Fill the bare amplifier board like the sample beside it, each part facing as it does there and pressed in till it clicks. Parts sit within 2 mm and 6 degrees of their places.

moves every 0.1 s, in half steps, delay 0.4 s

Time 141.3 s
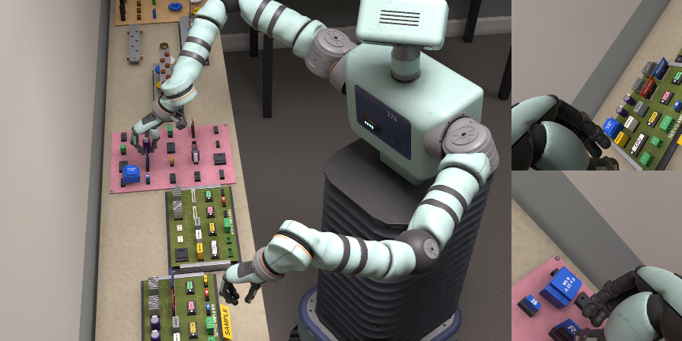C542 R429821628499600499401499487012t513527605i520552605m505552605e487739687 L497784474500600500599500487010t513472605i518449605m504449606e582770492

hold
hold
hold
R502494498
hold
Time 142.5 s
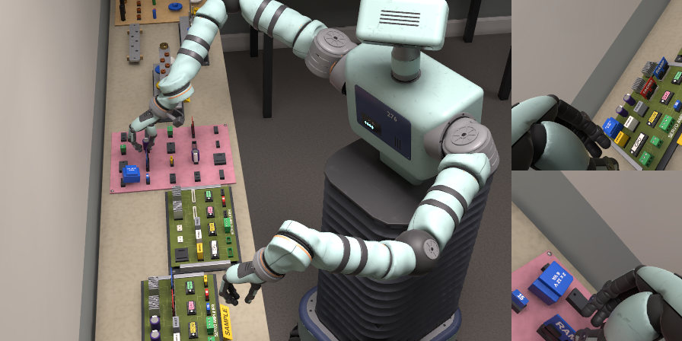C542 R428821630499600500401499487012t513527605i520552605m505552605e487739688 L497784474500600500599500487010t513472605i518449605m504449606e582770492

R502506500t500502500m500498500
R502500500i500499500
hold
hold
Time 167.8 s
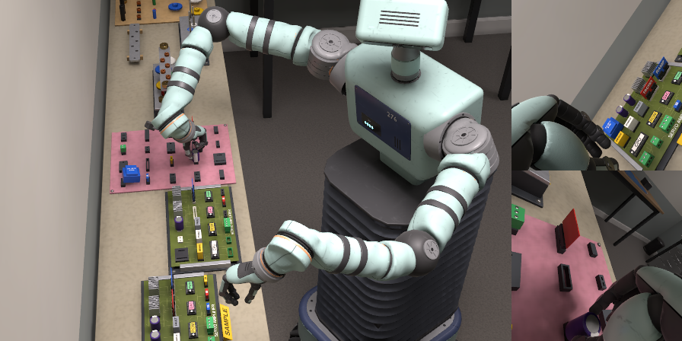C542 R462830634500600500561500579013t513521604i513557605m506537561e477750671 L497784474500600500599500487010t513472605i518449605m504449606e582770492

Rt500499500i500495500
Rt500503499i500497499
Rt500508498i501493498m500500498
Rt501513497i502491497m500500497
R502494500
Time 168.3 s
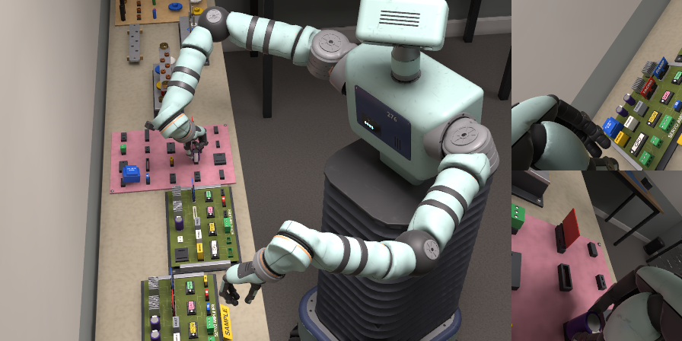C542 R462830634500600500561500579010t513523605i513555605m506537563e477750671 L497784474500600500599500487010t513472605i518449605m504449606e582770492

R502482500i501490497m500500497
R504466496500498500500m500500497
R514450477500484500500
R525442452500466500500m500500497
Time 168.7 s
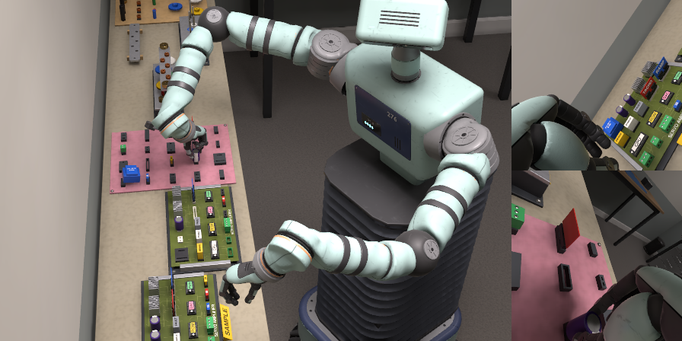C542 R462830634500600500561500579008t513524604i513554605m506537561e477750671 L497784474500600500599500487010t513472605i518449605m504449606e582770492

R535450427502448500500
R544464411502436500500
R547476402500430500500m500500498
R547486402500428498500
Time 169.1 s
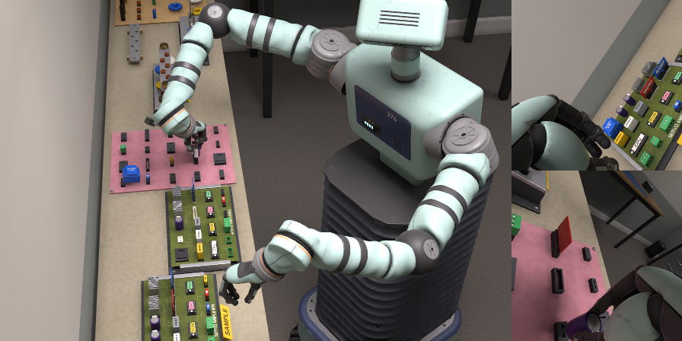C542 R463824632500600500557500582008t513525604i513553605m506537558e478747671 L497784474500600500599500487010t513472605i518449605m504449606e582770492

R545492403500428498500
R543496405500430500500m500501498
R538498411500428500500
R528498418500428500500
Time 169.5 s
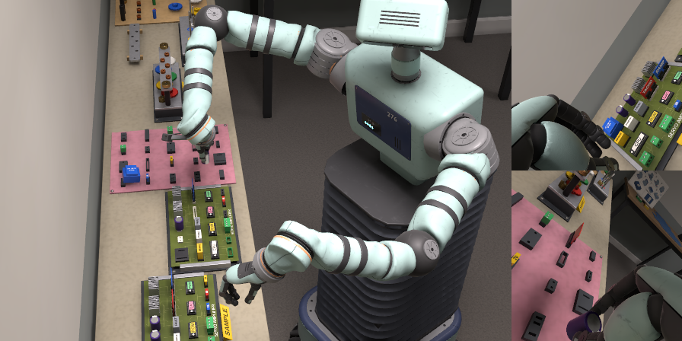C542 R471816614500600500514500599008t513525604i513553605m506537555e476741655 L497784474500600500599500487010t513472605i518449605m504449606e582770492

R519496424498430500500
R511496431498428500500
R502498440498428500500
R492498446498428500500e503500492
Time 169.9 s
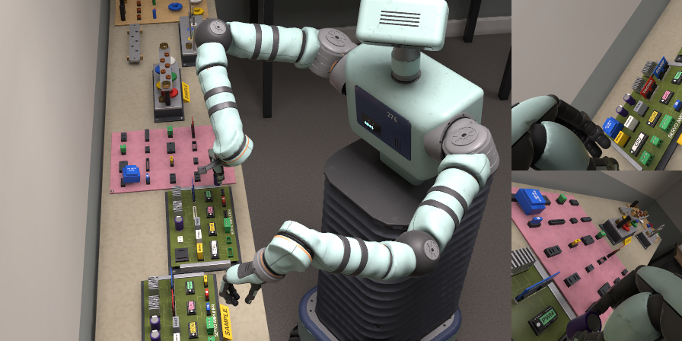C542 R480815592500600502460498592008t513525604i513553605m506538553e479738634 L497784474500600500599500487010t513472605i518449605m504449606e582770492

R483496453498428500500
R475496460498428500500
R466498468498428500500
R456498475498428500500
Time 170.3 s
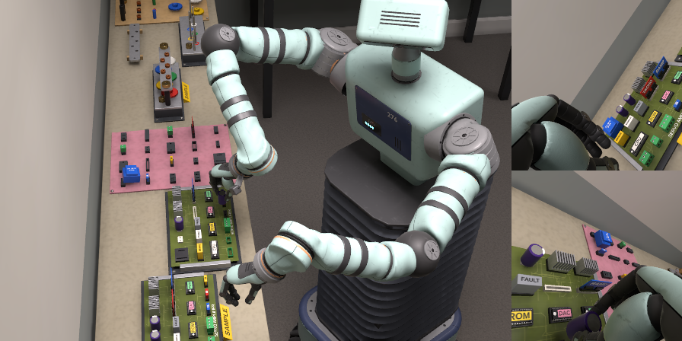C542 R482815576499600502418498557008t513525604i513553605m506538552e483735623 L497784474500600500599500487010t513472605i518449605m504449606e582770492

R450498479498428500500
R447500482498430498500
R445504484496430498500
R447510486496430500500
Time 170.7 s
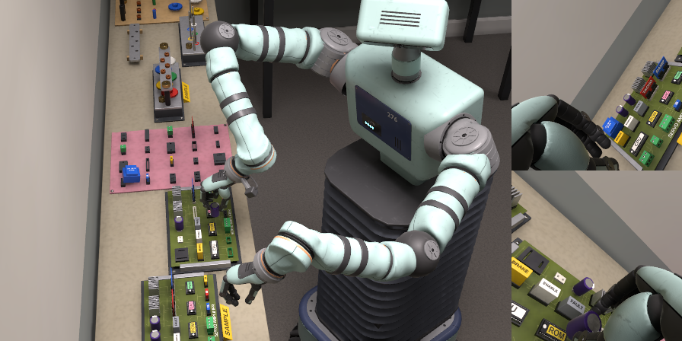C542 R478815567498600501401498512008t513525604i513553605m506538552e482734627 L497784474500600500599500487010t513472605i518449605m504449606e582770492

R451518487496438500500
R459526491496450500500
R474530496498468500500
R486530499498484500500
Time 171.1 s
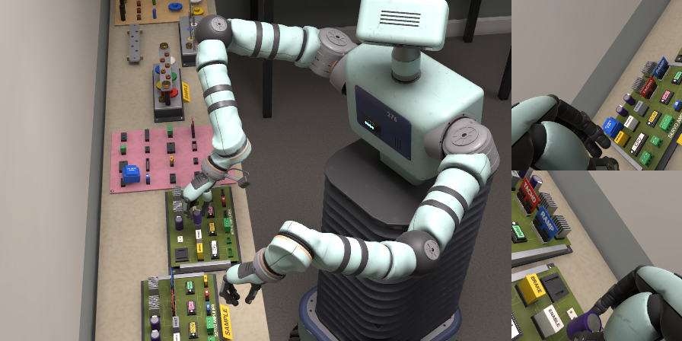C542 R466816561498600500412499452008t513525604i513553605m506538552e478737639 L497784474500600500599500487010t513472605i518449605m504449606e582770492

R494520500498494500500
hold
hold
hold
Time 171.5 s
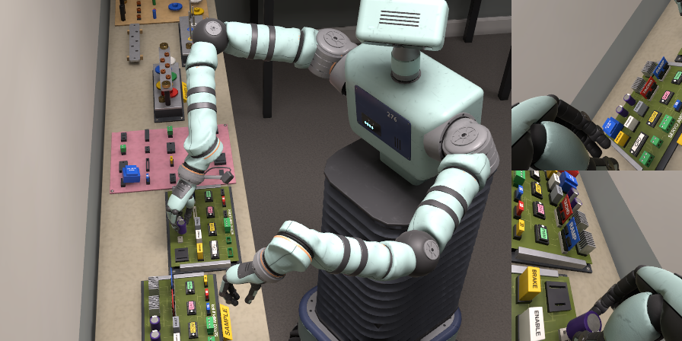C542 R458821558498600499435498424008t513525604i513553605m506538552e476743643 L497784474500600500599500487010t513472605i518449605m504449606e582770492

R500496502500500500500
hold
R502500502
R502504502502500502500
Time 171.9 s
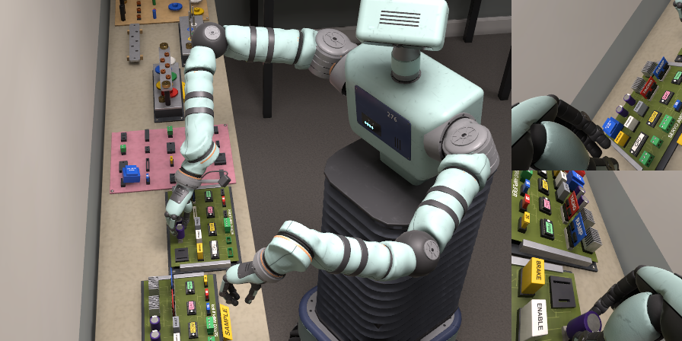C542 R457825558498600498439497421008t513525604i513553605m506538552e475746643 L497784474500600500599500487010t513472605i518449605m504449606e582770492

R502506502
R502506502
R502506504
R502504504
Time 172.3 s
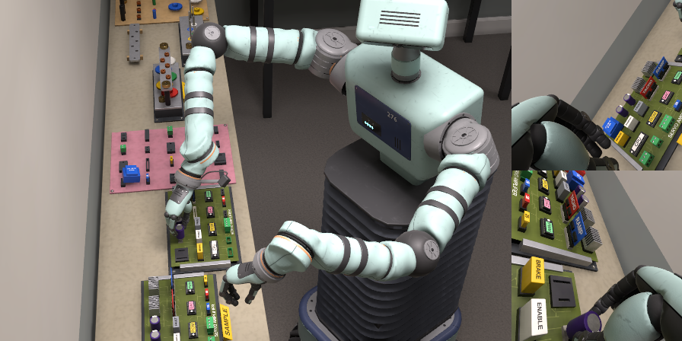C542 R457825558498600498439498421008t513525604i513553605m506538552e475746643 L497784474500600500599500487010t513472605i518449605m504449606e582770492

R502502502
R502500502
hold
hold
